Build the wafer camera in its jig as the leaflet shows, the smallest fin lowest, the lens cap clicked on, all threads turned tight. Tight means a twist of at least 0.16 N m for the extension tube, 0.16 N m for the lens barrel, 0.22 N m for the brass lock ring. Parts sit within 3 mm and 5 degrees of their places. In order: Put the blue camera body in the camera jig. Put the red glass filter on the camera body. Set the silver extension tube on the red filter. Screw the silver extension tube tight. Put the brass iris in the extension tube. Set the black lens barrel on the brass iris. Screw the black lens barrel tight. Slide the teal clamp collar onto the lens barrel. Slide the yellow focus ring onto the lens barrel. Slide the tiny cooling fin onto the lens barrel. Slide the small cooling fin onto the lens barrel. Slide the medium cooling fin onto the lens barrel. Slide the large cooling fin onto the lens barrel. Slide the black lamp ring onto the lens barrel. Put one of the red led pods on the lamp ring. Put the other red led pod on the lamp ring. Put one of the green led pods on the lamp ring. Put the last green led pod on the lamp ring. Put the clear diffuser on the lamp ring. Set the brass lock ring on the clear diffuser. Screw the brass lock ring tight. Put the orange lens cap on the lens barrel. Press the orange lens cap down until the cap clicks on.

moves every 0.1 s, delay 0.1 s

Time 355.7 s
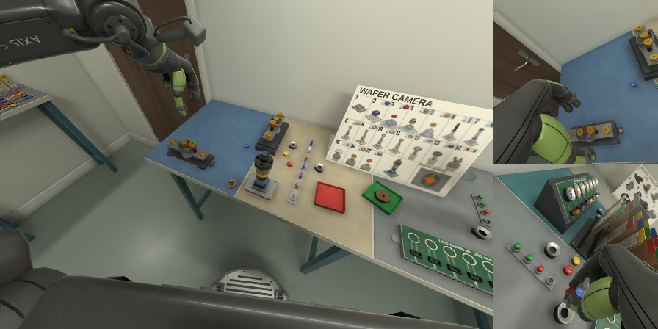C551 R684615299508599493595490471000t515535624i516557625m507544563r490542556l478541551e631554239 L459560351500600500490500401063t515493625i524415626m506414626r490459566l478461560e389519288 E506550

R448488506503487500500
R444488506503485500500
R442488506504485501500
R443488507504485501500
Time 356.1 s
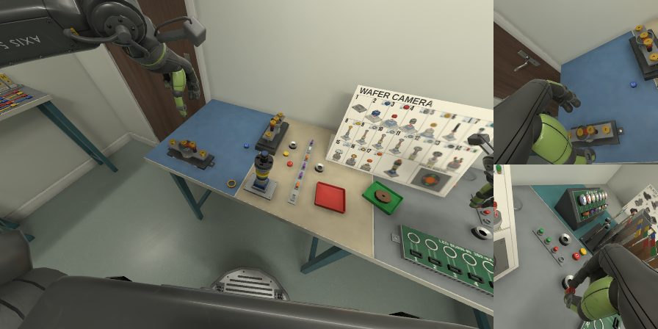C551 R658610302511599500599489492001t515535624i516557625m507545562r490543556l478541551e631554228 L459560350500600500490500401063t515493625i524415626m506414626r490459566l478461560e389519288 E506550

R443488508504484502500
R443489508503484502500
R443488507503485502500
R443488507504485502500
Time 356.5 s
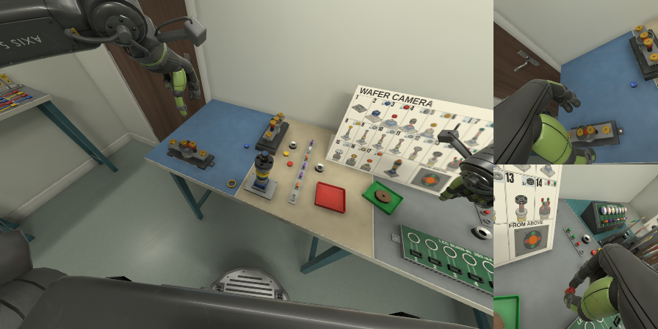C551 R637605306509599507599490512001t515535624i516557625m507545562r490543556l478541551e631554227 L459560351500600500490500401063t515493625i524415626m506414626r490459566l478461560e389519288 E506550

R443488507504484502500
R443489507503484503500
R444488507503485503500e499492520 Le500500500
R444488508503485503500e498488525
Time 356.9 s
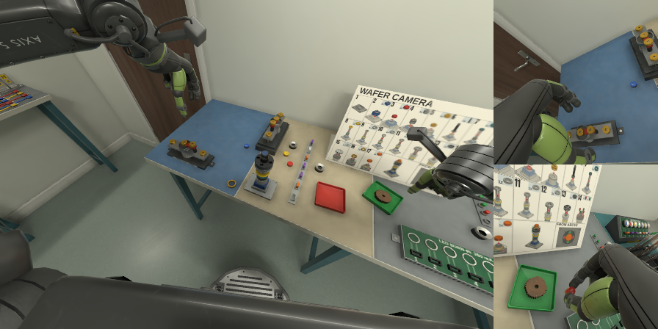C551 R610600310503599515593492536001t515535624i516557625m507545562r490543556l478541551e631553234 L459560351500600500490500401063t515493625i524415626m506414626r490459566l478461560e389519288 E506550

R445487508503485503500
R444488507503485503500
R444488507503484503500
R445488507503484503500
